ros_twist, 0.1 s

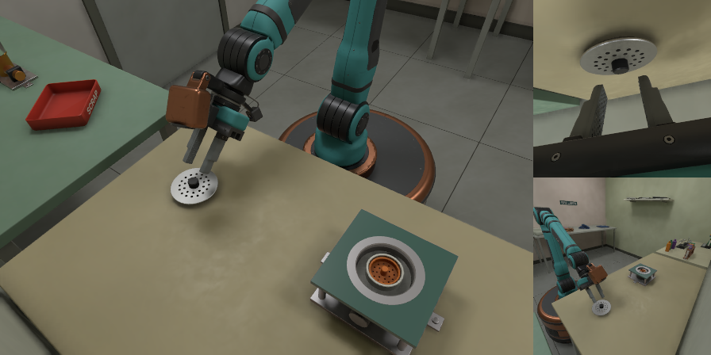R 600 186 56, 71 25 -66, -33 95 0, 37. Camera 716 705 559, -30 -60 -74, -85 52 -7

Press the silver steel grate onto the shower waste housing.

twist: {linear: {x: 0.071, y: 0.024, z: -0.021}, angular: {x: 0.00, y: 0.00, z: 0.00}}
gripper: {position: 0.037}
